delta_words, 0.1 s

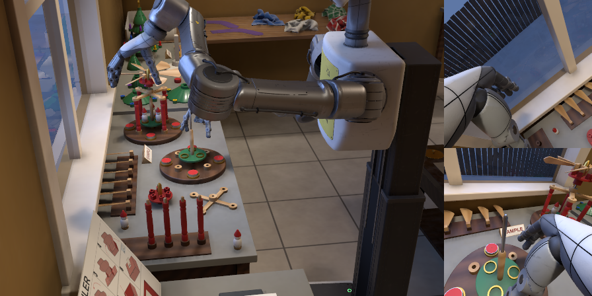R -115 868 1796, -24 91 -34, -82 0 57, 93, tips 9 -6 134, 22 109 136, 4 97 135, -11 43 71. L -251 526 1422, 0 100 0, 100 0 3, 104, tips 9 10 133, 25 -112 135, 6 -113 135, -11 -113 131. Base. Camera 1015, -1 47 89, 100 2 0

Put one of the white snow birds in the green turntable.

R right 0 open 11t500495499i504503500m503515500r500500500 L right 0 tipaway 0
